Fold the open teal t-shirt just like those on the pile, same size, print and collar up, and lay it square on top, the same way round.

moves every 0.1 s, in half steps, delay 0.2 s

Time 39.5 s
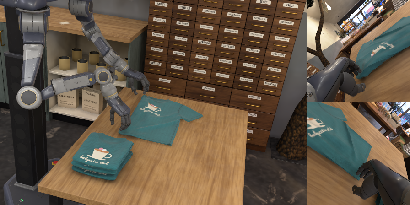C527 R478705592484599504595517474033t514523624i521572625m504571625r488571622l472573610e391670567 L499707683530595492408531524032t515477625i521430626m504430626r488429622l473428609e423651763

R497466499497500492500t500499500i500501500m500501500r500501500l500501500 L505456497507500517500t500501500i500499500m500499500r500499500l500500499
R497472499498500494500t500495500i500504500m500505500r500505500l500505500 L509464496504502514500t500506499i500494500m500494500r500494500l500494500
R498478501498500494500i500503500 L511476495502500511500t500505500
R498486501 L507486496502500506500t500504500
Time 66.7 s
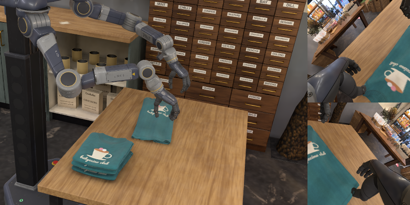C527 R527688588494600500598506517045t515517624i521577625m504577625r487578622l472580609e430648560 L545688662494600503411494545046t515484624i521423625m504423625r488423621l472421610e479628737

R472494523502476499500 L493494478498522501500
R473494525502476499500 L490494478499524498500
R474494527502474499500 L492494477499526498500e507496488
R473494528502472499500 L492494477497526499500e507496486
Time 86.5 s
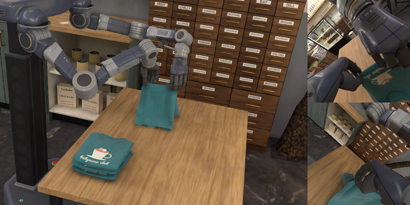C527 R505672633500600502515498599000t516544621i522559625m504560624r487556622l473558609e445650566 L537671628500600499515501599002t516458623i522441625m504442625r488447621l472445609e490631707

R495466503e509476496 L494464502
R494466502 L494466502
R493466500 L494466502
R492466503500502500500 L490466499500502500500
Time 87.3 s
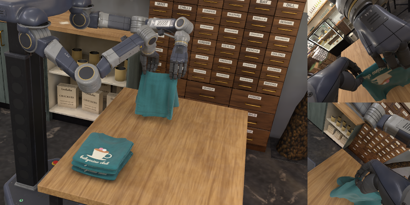C527 R503658633500600501517499599000t515544621i522559625m504560624r487556622l473558609e448643565 L535657628500600499516501599002t516458623i522441625m504442625r488447621l472445609e491624708

R476478507500504500500 L473478503500504500500
R471480507500506500500 L470480506500504500500
R469484508 L467482505500504500500
R468486509500504500500 L466486503500504500500e498494516
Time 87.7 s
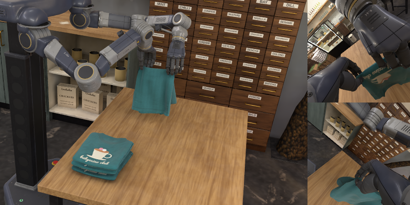C527 R498653635500600501519499598000t515544621i522559625m504560624r487556622l473558609e448642564 L531652628500600499519501598002t516458623i522441625m504442625r488447621l472445609e491622710

R469490508 L469490504500504500500
R473494506500502500500 L472492504
R473496506500502500500 L473496503499502503500
R476496507500502500500 L473496503
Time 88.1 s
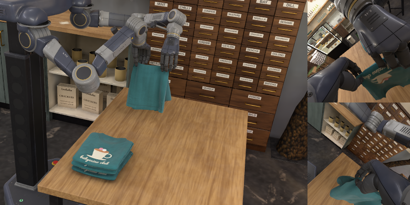C527 R492650636501600501522499598000t515544621i522559625m504560624r487556622l473558609e446642563 L524650629501600499521501598002t516458623i522441625m504442625r488447621l472445609e490622714

R476496507500502500500 L474496505500502500500
R476496507500502500500 L476496504
R477496506e497496492 L478498503500502500500
R479498504500502500500 L479498502
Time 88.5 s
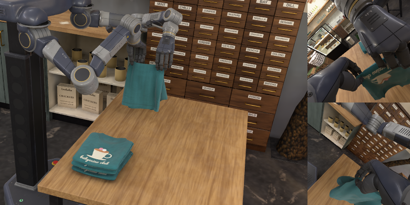C527 R487650638501600501523499597000t515544621i522559625m504560624r487556622l473558609e445643562 L519649630500600498523502597002t516458623i522441625m504442625r488447621l472445609e490623717

R481498503 L481498503500502500500
R483498504 L481498503500502500500e498498508
R483498504 L482498502e499496506
R483498504 L485498503e499498506
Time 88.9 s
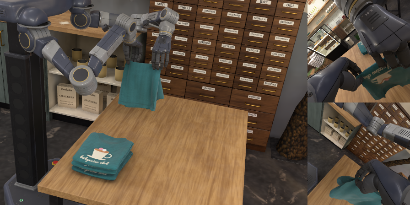C527 R483649638501600501524499597000t515544621i522559625m504560624r487556622l473558609e444643560 L515649631500600498524502597002t516458623i522441625m504442625r488447621l472445609e490624719

R487500502500502500500 L487498502
R489500502 L489498502500502500500
hold
L496500501
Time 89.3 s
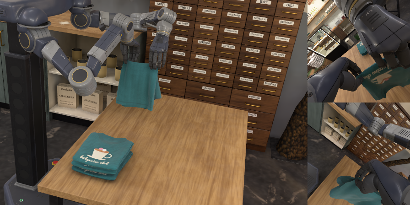C527 R480649639501600501525498597000t515544621i522559625m504560623r487556622l473558609e444644560 L512649631500600498525502597002t516458623i522441625m504442625r488447621l472445609e489623721

hold
hold
hold
hold
hold
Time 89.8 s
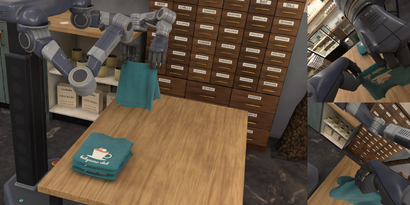C527 R480650639501600501525498597000t515544621i522559625m504560623r487556622l473558609e444644560 L512649631500600498525502597002t516458623i522441625m504442625r488447621l472445609e489623721

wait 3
R498498497 L498498497
R497498492499500503500 L498498494
R498498489 L499500488
R500500486500500500500 L499500484
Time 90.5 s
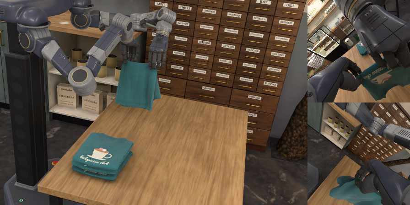C527 R480649639500600501525499597000t515544621i522559625m504560623r487556622l473558609e443644560 L512649630500600498525502597002t516458623i522441625m504442625r488447621l472445609e489623721

R499500481 L499500481
R499500477 L500500478
R499502474 L499502474
R501502473 L499502469
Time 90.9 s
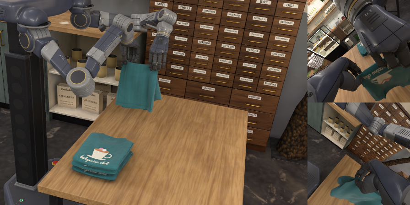C527 R480650635500600501525499597000t515544621i522559625m504560623r487556622l473558609e442644558 L512649627500600498525502597002t516458623i522441625m504442625r488447621l472445609e490623718

R502502470 L501502468
R501504466 L502502467
R500504464 L500504464
R502504463 L502504463
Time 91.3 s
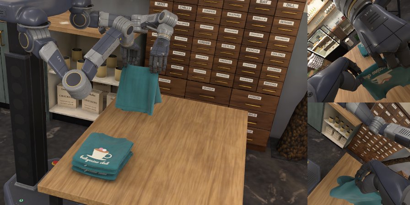C527 R481650628500600501525499597000t515544621i522559625m504560623r487556622l473558609e439646556 L513650620500600498525502597002t516458623i522441625m504442625r488447621l472445609e491623712

R502506463 L502506463e501492461
R502506460 L501506461e501486458
R501508461 L501506461e498496458
R502506463 L502506463e498502453
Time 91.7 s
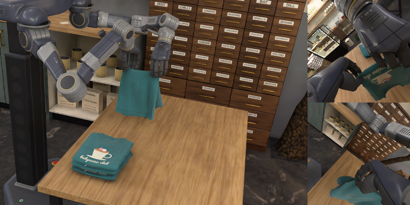C527 R482652620500600501525499597000t515544621i522559625m504560623r487556622l473558609e435648553 L514651611500600499525501597002t516458623i522441625m504442625r488447621l472445609e491622704

R502506463 L502508463500500500500e496494457
R502508463 L501508466e494498456
R501510466 L499508467e494500458
R501510468 L499510467
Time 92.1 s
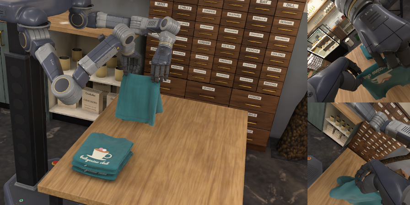C527 R483654611500600502525499597000t515544621i522559625m504560623r487556622l473558609e431649550 L515653602500600499525501597002t516458623i522441625m504442625r488447621l472445609e491621695

R500508471 L502508470
R501508473499502498500 L499506474
R501508476e487498492 L500508478
R499506481 L499508481
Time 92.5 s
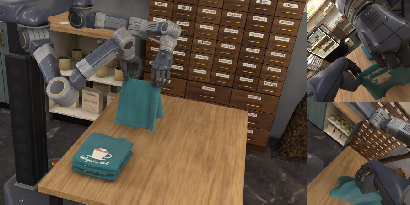C527 R484656603500600502525499597000t515544621i522559625m504560624r487556622l473558609e427651548 L516656595499600499525501597002t516458623i522441625m504442625r488447621l472445609e489621686

R500504486 L499506484
R499504488 L499504488
R499504491 L500502493
R498502494 L497500495
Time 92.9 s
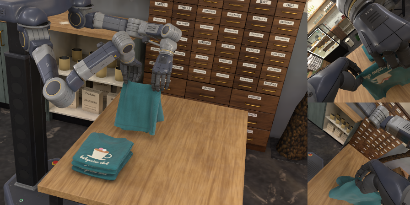C527 R484658599500600501526499597000t515544621i522559625m504560623r487556622l473558609e424651546 L516658590499600499525501597002t516458623i522441625m504442625r488447621l472445609e487621681

L497498499
hold
hold
hold
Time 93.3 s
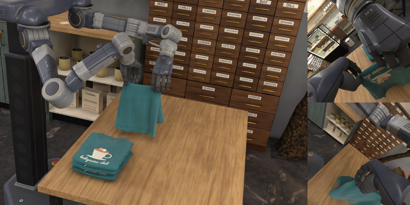C527 R484658597500600501526499597000t515544621i522559625m504560624r487556622l473558609e424652546 L516658589500600499525501597002t516458623i522441625m504442625r488447621l472445609e487620679

hold
R501498504 L498498504
L499498506
hold
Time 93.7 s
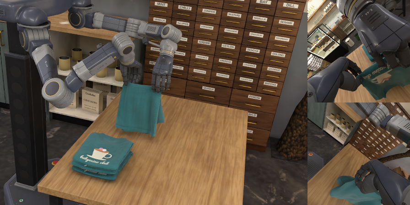C527 R484658597500600501526499597000t515544621i522559625m504560623r487556622l473558609e424652546 L516658589500600499525501597002t516458623i522441625m504442625r488447621l472445609e487620679

L498498504
hold
hold
hold
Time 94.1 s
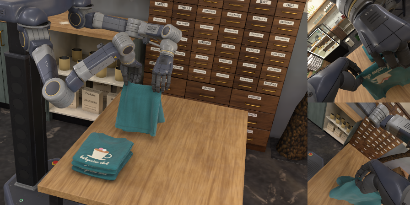C527 R484658597500600501526499597000t515544621i522559625m504560624r487556622l473558609e424652546 L516658589500600499525501597002t516458623i522441625m504442625r488447621l472445609e487620679

R499506506 L498504504
R499512506 L499512506
R500516507 L500516507
R500516507 L498516508
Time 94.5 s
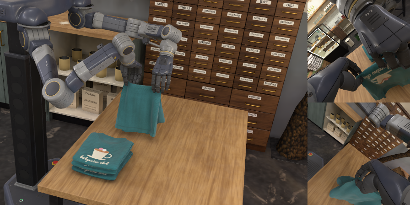C527 R484659598500600501526499597000t515544621i522559625m504560623r487556622l473558609e424652546 L516659589500600499525501597002t516458623i522441625m504442625r488447621l472445609e487621679

R498518508 L498516508
R499518510 L499518510
R499520510 L501520512
R501520512 L501520512
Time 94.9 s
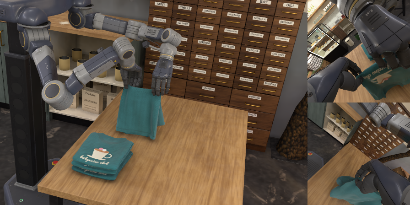C527 R485663599500600501526499597000t515544621i522559625m504560623r487556622l473558609e423655547 L517663590500600499525501597002t516458623i522441625m504442625r488447621l472445609e487623680

R501520512 L501520512
R502522513 L500522514
R503522515 L501522516
R502522518 L503522519
